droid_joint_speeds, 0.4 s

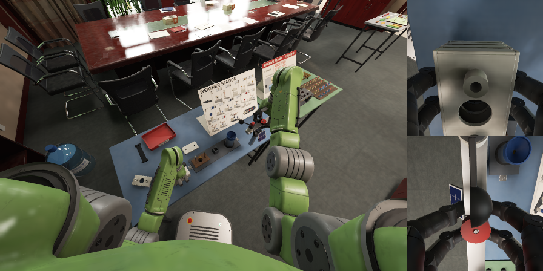R joints 6 11 81 20 120 148 75, 575 -246 273, 0 0 -100, 78 63 0, 16, tips 18 -15 145, 18 17 145, -18 17 145, -18 -16 145. L joints -8 -34 37 102 132 132 -1, 333 163 45, -1 0 -100, 78 63 0, 51, tips 18 33 146, 18 -34 146, -18 -34 146, -18 34 146. Torso joints 756. Base. Camera 105 7 812, 56 6 -83, 10 -99 0

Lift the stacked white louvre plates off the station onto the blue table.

[0.00, 0.00, 0.00, 0.00, 0.00, 0.00, 0.00, 0.99, 0.000, 0.000, 0.000, 0.000, 0.000, 0.000, 0.000, 0.000, 0.000, 0.000, 0.000, 0.000, 0.01, 0.08, -0.19, -0.06, 0.18, -0.28, 0.17, 0.71, 0.000, 0.003, 0.002, 0.000, -0.006, 0.003, 0.000, -0.006, 0.001, 0.000, 0.005, 0.003, 0.000, 0.000, 0.000, 0.000]
